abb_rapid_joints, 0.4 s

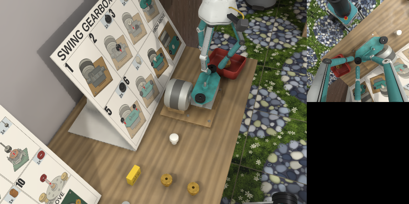R joints 116 60 -103 123 -81 88 -130, 408 -195 94, 1 0 -100, 98 21 1, 31, tips 0 -22 200, 19 11 200, -19 11 199. Torso joints 262. Camera 371 425 648, 21 -63 -75, -97 -24 -6
MoveAbsJ [115.6,60.0,-102.6,123.0,-80.8,88.2,-130.3], vmax, fine, tool0;
g_MoveTo 30.7;
Set_thumb [0.0,-21.6,199.6];
Set_index [18.9,10.5,199.7];
Set_middle [-19.3,10.6,199.0];
Set_torso [262.2];

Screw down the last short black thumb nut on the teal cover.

MoveAbsJ [112.7,60.1,-100.6,123.0,-82.0,88.7,-164.2], vmax, fine, tool0;
g_MoveTo 30.5;
Set_thumb [0.0,-21.5,199.7];
Set_index [18.7,10.0,199.4];
Set_middle [-18.7,10.4,199.0];
Set_torso [263.5];
